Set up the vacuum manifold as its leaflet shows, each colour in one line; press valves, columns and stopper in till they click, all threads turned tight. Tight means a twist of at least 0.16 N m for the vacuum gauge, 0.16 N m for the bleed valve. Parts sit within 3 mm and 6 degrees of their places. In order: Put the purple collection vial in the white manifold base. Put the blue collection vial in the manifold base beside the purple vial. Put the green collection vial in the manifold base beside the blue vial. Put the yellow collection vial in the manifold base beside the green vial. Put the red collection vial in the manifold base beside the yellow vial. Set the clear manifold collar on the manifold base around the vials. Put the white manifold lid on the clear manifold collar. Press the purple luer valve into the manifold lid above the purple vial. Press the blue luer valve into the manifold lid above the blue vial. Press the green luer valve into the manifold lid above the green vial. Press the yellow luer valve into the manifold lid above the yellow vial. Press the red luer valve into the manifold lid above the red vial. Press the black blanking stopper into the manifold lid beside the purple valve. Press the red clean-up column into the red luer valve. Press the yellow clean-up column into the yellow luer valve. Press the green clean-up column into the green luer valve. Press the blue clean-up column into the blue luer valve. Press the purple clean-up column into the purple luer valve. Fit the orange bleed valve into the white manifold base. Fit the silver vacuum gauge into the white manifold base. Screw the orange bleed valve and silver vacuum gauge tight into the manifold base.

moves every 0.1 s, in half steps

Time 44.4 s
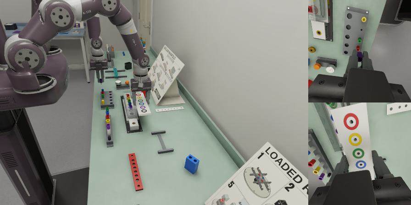C532 R486629456500600499597500523057e457512434 L426625505500600500403500477013e416499501

R434498587e479498531 Le516498506
R435498585e458506552
R440502580e461512549
R460514556e477520537
R479526527e495526522
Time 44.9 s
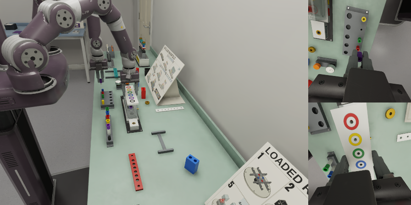C532 R471631476500600499597500523057e447514447 L426626505500600500403500477013e417499501

R493520508e502518510
Re501504502
Le507498501
hold
hold
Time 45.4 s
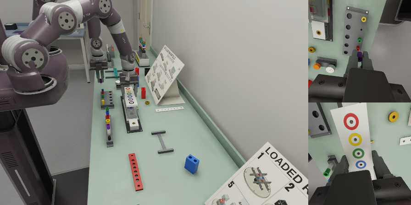C532 R470633477500600500597500523057e447517449 L426625505500600500403500477013e417499501

hold
hold
hold
R498498496 L499498498
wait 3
R499502498
R499506498502500499500
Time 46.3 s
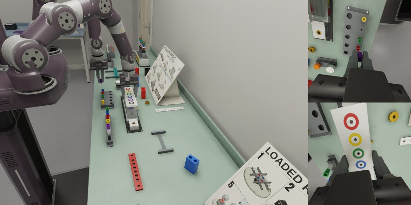C532 R470634477500600500597500523057e447517449 L426625505500600500403500477013e417499501

R499508498
R497508497
R497508499
R499508498
hold
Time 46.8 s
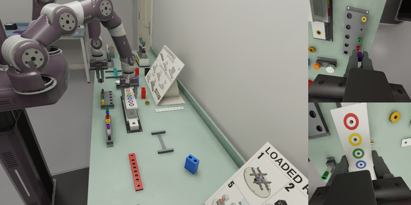C532 R470637477500600500597500523057e448519449 L426625505500600500403500477013e416499501

hold
hold
R497500499500500500514
hold
hold
R499498498
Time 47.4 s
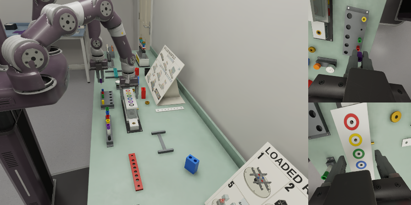C532 R470637477500600500597500523071e448519450 L426625505500600500403500477013e416499501

R498482495
R498452490
R490448467500500500494
R479472430
R473492402500500500489 L513498485
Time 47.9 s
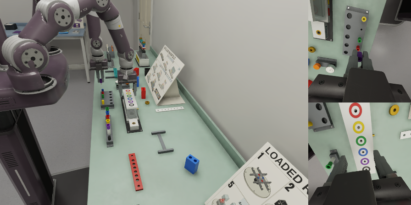C532 R468629470500600500597500523065e446510444 L426626505500600500403500477013e417499501

R471498392 L541498464
R471502392500500500494 L563500445
R471506392 L575500433
R471508392498500501494 L583500427
R470512395 L582500425
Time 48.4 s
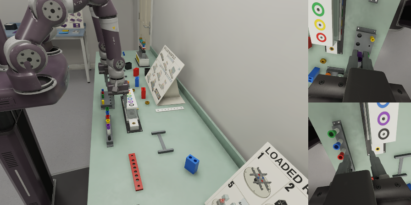C532 R461630441501600500597499523046e450504432 L443626491499600501403500477013e423501488

R470518395500500500494e537508450 L584500424e515512471
R470522397 L585500426e523528454
R474530404498500501495 L585502426
R475546417 L583502427
R482556440 L572502436
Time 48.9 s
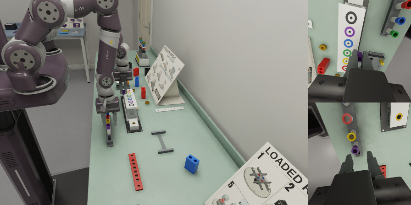C532 R454638415500600501597500523035e461511416 L466626471499600501403499477013e431509475

R491552471 L550508455
R495536494 L529508476
R496514500
L500498500
hold
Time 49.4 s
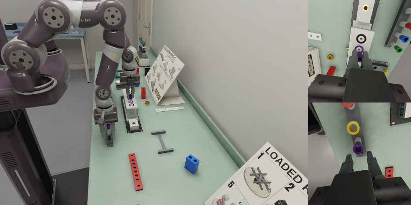C532 R453646411500600500597500523035e466520414 L474628465500600500403500477013e434513472

hold
hold
hold
R499500503 L499498503
hold
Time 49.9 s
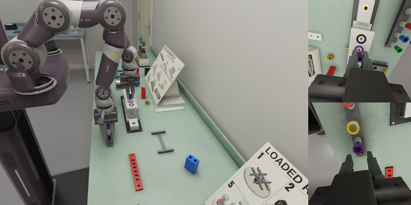C532 R453646411500600500597500523035e466520414 L474628465500600500403500477013e434514472

R497498503
hold
R498498501
L496500502
L498504501
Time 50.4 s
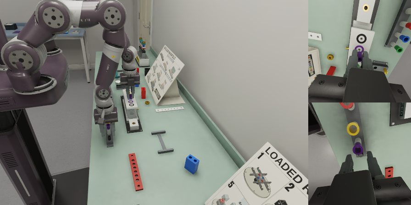C532 R453646411500600500597500523035e466520414 L474628465500600500403500477013e434514472

L500508500
L502510499
L500510500
L498506501499500498500
hold
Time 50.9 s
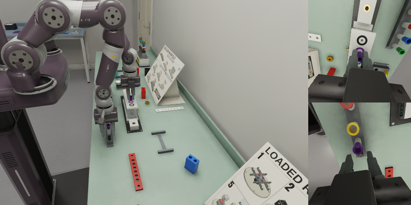C532 R453646411500600500597500523035e466520414 L475630465500600500403500477013e435516472

hold
L496512502
L496524502
L496530502
L496530502
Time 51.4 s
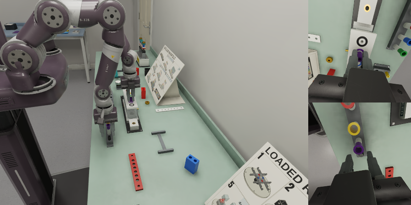C532 R453646411500600500597500523035e466520415 L475633465501600500403501477013e436517472

L496528502
L496522502
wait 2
L496510502
L496500502501500502523
L496498502
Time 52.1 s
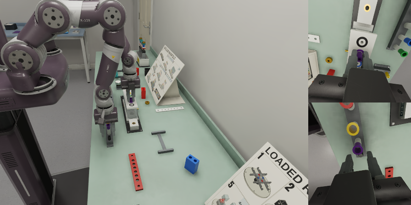C532 R453647411500600500597500523035e466521414 L475633465500600500403500477030e436518472

hold
hold
L496492500
L494468505
L485446516
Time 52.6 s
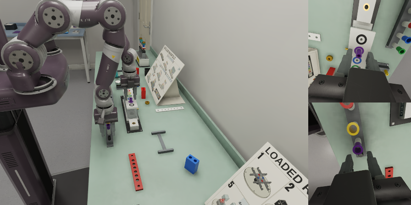C532 R453646411500600500597500523035e466520414 L474629466500600500403500477036e435515472

L460464542
L435498569
L426518582
L424526583
L424528583500500500500
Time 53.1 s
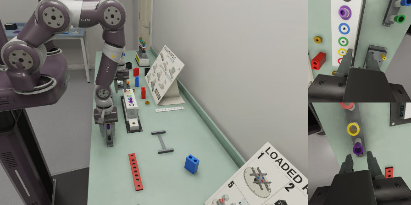C532 R453646411500600500597500523035e466520414 L457630485500600500403500477036e430508483

L423528581
L423526581
L425526581
L425528581
Re502500499 L423528581e472522572
